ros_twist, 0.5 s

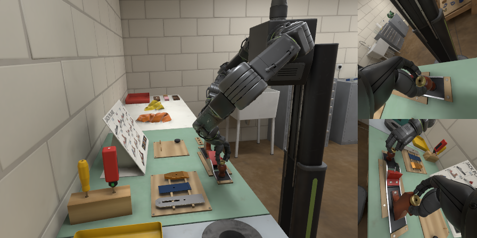R 317 -119 987, -1 -2 -100, 61 79 -2, 32, tips 12 17 104, 20 62 105, 6 62 105, -8 33 52, -18 33 47. L 282 124 928, 1 1 -100, 70 71 1, 32, tips 13 -17 105, 20 -61 105, 5 -61 105, -8 -33 53, -18 -33 49. Base. Camera 420 1017 1357, 4 -96 -27, -100 -3 -3

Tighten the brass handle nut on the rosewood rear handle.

right_twist: {linear: {x: 0.003, y: 0.000, z: -0.001}, angular: {x: 0.00, y: 0.01, z: 1.80}}
right_gripper: {position: 0.031}
right_thumb: {thumb_x: 0.002, thumb_y: 0.001, thumb_z: 0.000}
right_index: {index_x: 0.000, index_y: 0.000, index_z: 0.000}
right_middle: {middle_x: 0.000, middle_y: 0.000, middle_z: 0.000}
right_ring: {ring_x: 0.000, ring_y: 0.001, ring_z: 0.002}
right_little: {little_x: 0.001, little_y: -0.001, little_z: 0.003}
left_twist: {linear: {x: -0.003, y: 0.000, z: -0.002}, angular: {x: 0.00, y: 0.01, z: 1.72}}
left_gripper: {position: 0.031}
left_thumb: {thumb_x: 0.000, thumb_y: 0.000, thumb_z: 0.000}
left_index: {index_x: 0.000, index_y: 0.000, index_z: 0.000}
left_middle: {middle_x: 0.000, middle_y: 0.000, middle_z: 0.000}
left_ring: {ring_x: 0.000, ring_y: 0.000, ring_z: 0.002}
left_little: {little_x: 0.000, little_y: 0.000, little_z: 0.000}
cmd_vel: {linear: {x: 0.000, y: 0.000}, angular: {z: 0.000}}
